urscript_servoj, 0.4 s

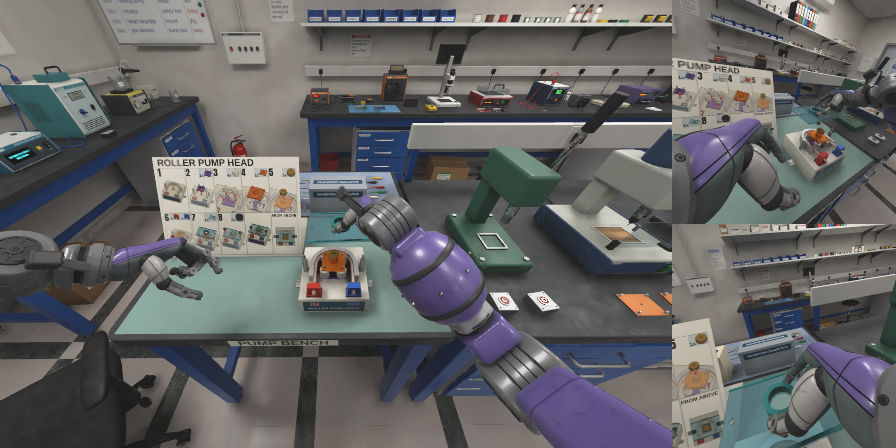R joints 51 17 -38 110 8 -79 88, 562 -16 175, 33 56 -76, 87 -50 1, 29, tips 15 16 124, 15 76 125, 6 45 63, -11 43 56. L joints 52 91 -56 115 138 -33 -12, 382 247 185, -18 -68 -71, -97 25 0, 26, tips 15 -19 125, 15 -75 125, 6 -43 74, -10 -41 66. Torso joints 495. Base. Head 0 41. Camera 134 0 545, 75 0 -66, 0 -100 0
servoj([0.8893, 0.2952, -0.6585, 1.9138, 0.1346, -1.3875, 1.5297]) # right
rq_move(178) # right
set_thumb([0.015, 0.016, 0.124]) # right
set_index([0.015, 0.076, 0.125]) # right
set_middle([0.006, 0.045, 0.063]) # right
set_ring([-0.011, 0.043, 0.056]) # right
servoj([0.9057, 1.5955, -0.9713, 2.0013, 2.4081, -0.5718, -0.2124]) # left
rq_move(187) # left
set_thumb([0.015, -0.019, 0.125]) # left
set_index([0.015, -0.075, 0.125]) # left
set_middle([0.006, -0.043, 0.074]) # left
set_ring([-0.010, -0.041, 0.066]) # left
set_torso([0.495])
set_base([0.000, 0.000, 0.0000])
set_head([0.0013, 0.7217])

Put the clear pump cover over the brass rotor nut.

servoj([0.7574, 0.3152, -0.7349, 2.0993, 0.0208, -1.4583, 1.6112]) # right
rq_move(218) # right
set_thumb([0.016, 0.028, 0.122]) # right
set_index([0.016, 0.064, 0.123]) # right
servoj([0.9054, 1.5938, -0.9713, 1.9998, 2.4051, -0.5724, -0.2101]) # left
rq_move(185) # left
set_index([0.014, -0.076, 0.125]) # left
set_base([0.000, 0.000, 0.0004])
